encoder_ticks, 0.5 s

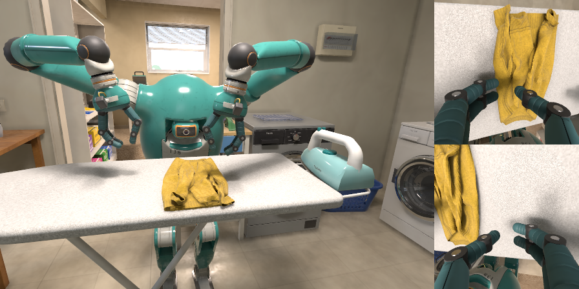R joints 148 89 -102 119 -57 76 -31, 428 -196 986, 1 23 -97, -6 -97 -23, 20, tips 0 -19 145, 12 18 146, -12 18 146. L joints 143 59 -99 97 -56 73 -34, 503 57 977, -2 -21 -98, -10 -97 21, 24, tips 0 21 145, 12 -20 146, -12 -20 146. Torso joints 368. Camera 1114 -94 1165, -94 22 -28, 22 98 2
3731,3060,888,3406,1396,2918,1697,20,0,-19,145,12,18,146,-12,18,146,3678,2723,926,3152,1411,2880,1658,24,0,21,145,12,-20,146,-12,-20,146,368

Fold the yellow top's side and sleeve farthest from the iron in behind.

3732,3061,889,3406,1397,2919,1697,20,0,-20,145,12,18,146,-12,19,147,3687,2553,899,3049,1399,2881,1690,24,0,21,145,12,-20,146,-12,-20,146,367
